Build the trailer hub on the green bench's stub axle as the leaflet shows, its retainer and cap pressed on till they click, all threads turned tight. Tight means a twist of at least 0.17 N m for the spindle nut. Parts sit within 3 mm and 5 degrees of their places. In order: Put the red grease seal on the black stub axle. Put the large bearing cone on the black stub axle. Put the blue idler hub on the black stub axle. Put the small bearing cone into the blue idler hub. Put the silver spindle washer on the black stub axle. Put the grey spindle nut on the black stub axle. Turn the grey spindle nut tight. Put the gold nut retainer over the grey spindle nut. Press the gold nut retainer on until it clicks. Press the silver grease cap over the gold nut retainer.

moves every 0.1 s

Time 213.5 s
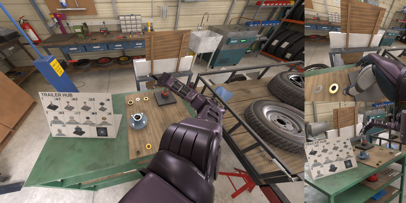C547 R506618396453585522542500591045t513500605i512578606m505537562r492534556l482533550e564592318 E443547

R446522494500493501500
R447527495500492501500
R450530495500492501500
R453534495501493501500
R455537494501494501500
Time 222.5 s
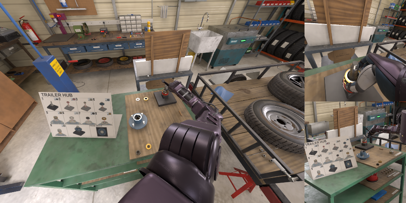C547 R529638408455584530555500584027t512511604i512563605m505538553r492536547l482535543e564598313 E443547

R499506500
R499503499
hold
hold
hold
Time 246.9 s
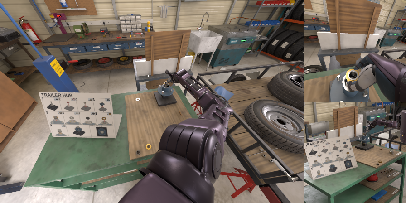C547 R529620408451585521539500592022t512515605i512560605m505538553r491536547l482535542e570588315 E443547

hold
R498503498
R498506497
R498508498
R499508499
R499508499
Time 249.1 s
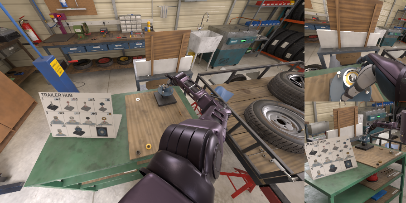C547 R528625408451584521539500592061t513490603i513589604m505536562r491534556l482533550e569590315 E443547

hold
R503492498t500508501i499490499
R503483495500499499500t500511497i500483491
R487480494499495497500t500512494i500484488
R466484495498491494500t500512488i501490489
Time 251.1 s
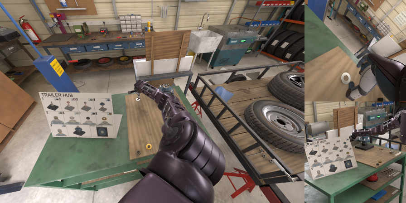C547 R470654405500600499466501594029t513511591i513568591m505536563r491534556l482533550e520596332 E443547

R496509498
R500502498501500500500
hold
R501499499
hold
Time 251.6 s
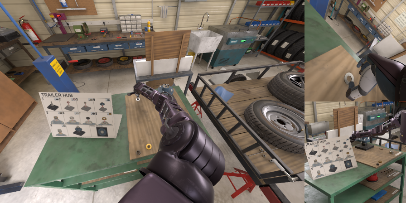C547 R469656405500600500465500594029t513511591i513568591m505536563r491534556l482533550e518597331 E443547

hold
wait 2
R501499498
R502499498
hold
hold
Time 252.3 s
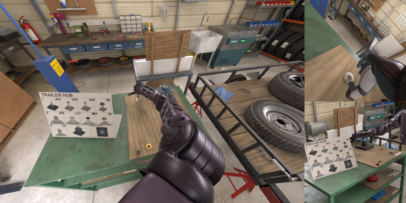C547 R469656405500600500465500594029t513511591i513568591m505536563r491534556l482533550e519597331 E443547

hold
R501505499
R501511499
R501516499
R500518499
R500515499
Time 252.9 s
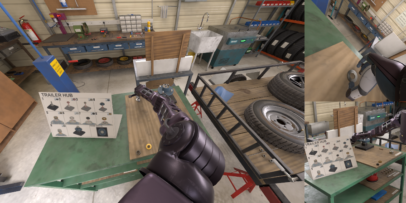C547 R470662405500600500465500594029t513511591i513568591m505536563r491534556l482533550e515598330 E443547

R500510499
hold
R501502498
hold
Rt500504500i500494500
Rt501512500i501488501
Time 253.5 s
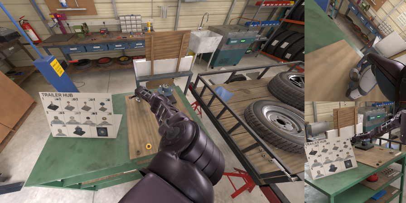C547 R469664405500600500465500594028t513511591i513567591m505536563r491534556l482533550e513598330 E443547

hold
Ri501488501
Rt500500501i500499500
Rt500499499i501497498m500500498r500500499l500500499
Ri501497497m500500497r500500497l501500498
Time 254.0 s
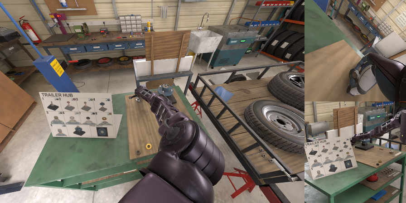C547 R470664405500600500465499594018t514518591i514559592m505536562r491534556l482533550e513598330 E443547

Rt500503498i501493498
Ri501494499m500500497l501500498
Rm500500497r500500498l500500498
hold
R500501498
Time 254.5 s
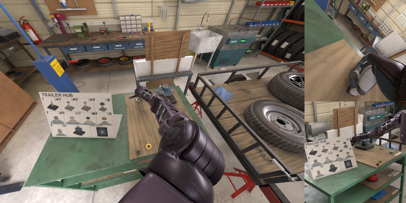C547 R470664405500600500465500594018t514518590i514559591m505536558r492534552l482533547e513598330 E443547

R500496498m500501499r500501498l500501499
R500489499
R505479499500498500500
R511471499499496501500t500504498i501493497m500500498r500501498l500501498
R521465499499492502500
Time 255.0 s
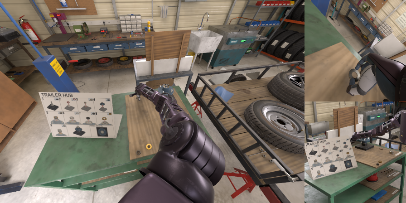C547 R472657405500600500463500593018t514518591i515559592m505537556r492535550l482534546e520597331 E443547

R530462500499489503500
R537461500498486503500i501492497m500501498r500501498l500501498
R539462500497485503500
R540464501497485504500
R542466501497484504500
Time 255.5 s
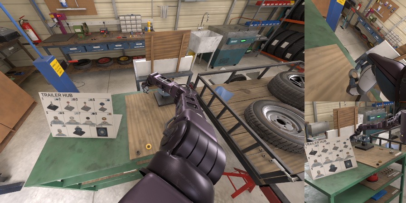C547 R489639406495600496443500582018t514518591i514559592m505538553r492536547l481535543e541586333 E443547

R545469501497484504500
R546471501497484503500
R548474501497484503500
R548478501497486503500
R544484501498488502500
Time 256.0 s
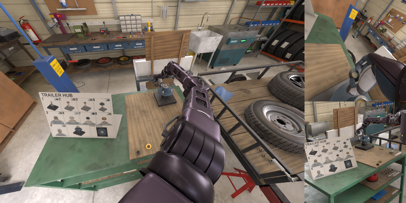C547 R512625407491599490423500563018t514518591i514559592m505538553r492536547l481535543e549576334 E443547

R539492501498491501500
R528497498498494501500
R512499496
hold
R499499497500499499500
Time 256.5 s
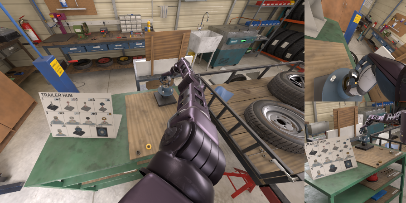C547 R524623408490599487417500556018t514518591i514559592m505538553r492536547l481535543e544573337 E443547

R499499497
hold
hold
hold
R500498497e503503500
Re506506499
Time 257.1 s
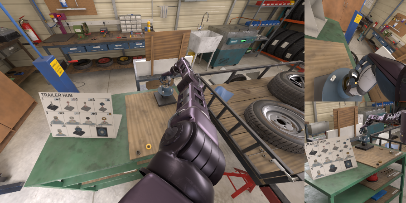C547 R524623408491599486417500555018t514518591i514559592m505538553r492536547l481535543e543573337 E443547

Re507509499
Re507510499
Re506512499
Re505511500
R499499498e503510500
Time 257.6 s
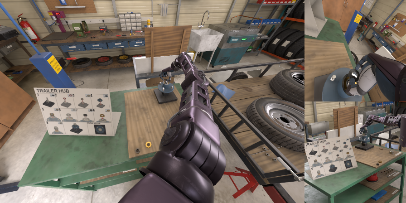C547 R524614408491599486417500555018t514518591i514559592m505538553r492536547l481535543e547570336 E443547

R499500498e501506500
Re499505500
R499499497
hold
hold
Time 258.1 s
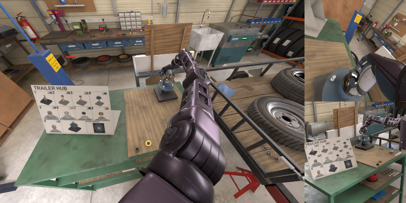C547 R524610408491599486417500555018t514518591i514559592m505538553r492536547l481535543e548568336 E443547

hold
R506503498
R511505498
R509504498500499500500
hold
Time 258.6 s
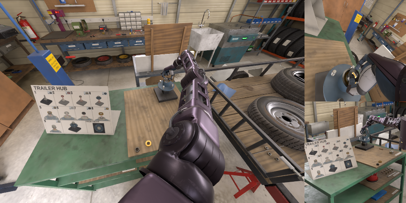C547 R528612408491599486416500555018t514518591i514559592m505538553r492536547l481535543e545568337 E443547

hold
Rt498504499
hold
hold
hold
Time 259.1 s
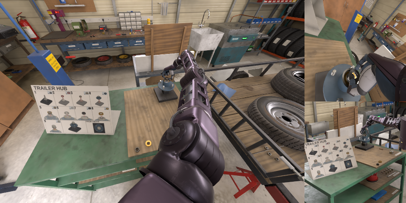C547 R528612408491599486416500554018t513518592i514558592m505538553r492536547l481535543e545567338 E443547

R499500497
R500501496t501505498
R501503495
R500503495
R500504496
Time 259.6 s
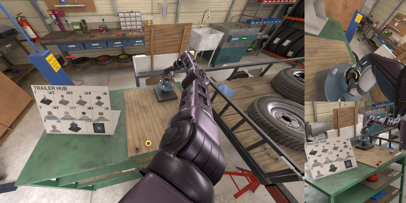C547 R528613407491599486416500554018t514518592i515558592m505538553r492536547l481535543e547568337 E443547

R499504497
R499505497
R499506497
R500507498
hold
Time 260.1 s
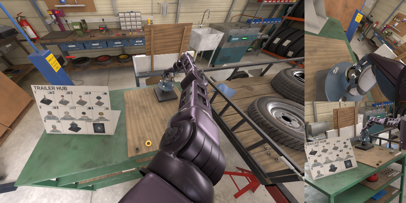C547 R528616408491599486416500555018t514518591i515558592m505538553r492536547l481535543e546569337 E443547

R499501497
hold
hold
R499499498
hold
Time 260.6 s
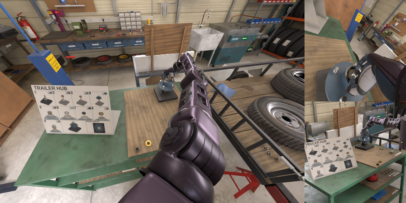C547 R528616407491599486416500554018t514518591i515558592m505538553r492536547l481535543e546569337 E443547

hold
hold
Rt500504498i501493497
Rt500502499i500497499
Rt500499500i500501500
Rt500497500i500503500
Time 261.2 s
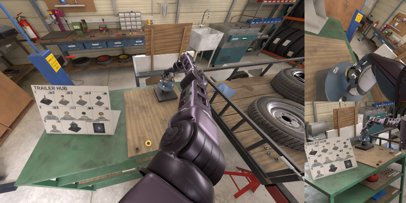C547 R528616407491599486416500554018t514518591i514558592m505538553r492536547l481535543e545569337 E443547

Rt499495500i499505500
Rt497493500i499507500m500499503r500498502l501498502
R499500497t497494500m500500505r500499503l500499502
Rt497495499m500500505r500498506l500498505
R500500497t499497499m500500505l500499504
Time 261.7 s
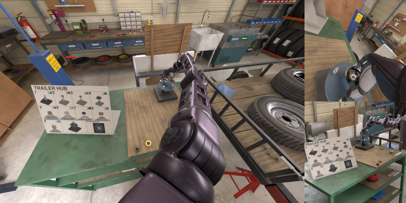C547 R528616408491599486416500554028t511512591i513566592m505538558r492535550l482534545e546569337 E443547

R501494498t501497499m500499504r500500502l500500502
R501486499m500499503r500500502l501500501
R502486497501501501500t502502500m500499502l501500501
R500492493501500501500l501499502
R497497488501498501500t501503500r500500502
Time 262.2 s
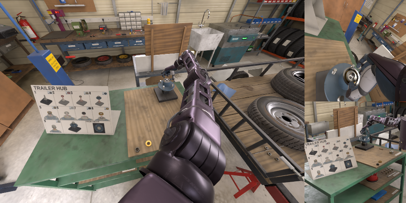C547 R529612407491599487416499555028t513511591i513566592m505536562r492534554l482533549e549568336 E443547

R495498487l500500501
R494498487500498501500t500501500e520492490
R493499487500498502500e515495492
R493500487e512503493
R496499488501499501500e512509491
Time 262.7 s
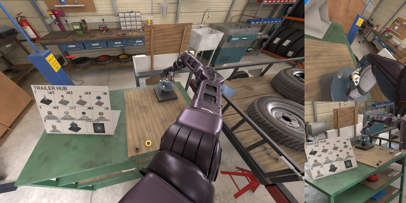C547 R526611402489599487414497552026t513513591i513566592m505536562r492534556l482533550e559566332 E443547

R497498489501499501500e510510492
R497497489501498501500e508510492
R493500481502496503500e512520487
R487505466506493508500e523533474
R483508454508490512500e527540464
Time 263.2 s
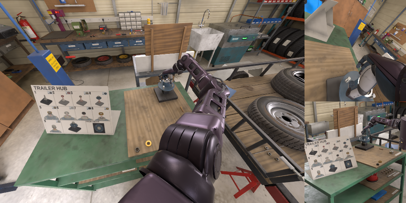C547 R522611393484598491412490546026t513513591i513566592m505536562r492534556l482533550e566576324 E443547

R483509450508489514500e522540462
R481511451508488514500
R480514452507487514500
R478515451505486513500
R477516450504485511500e507520471
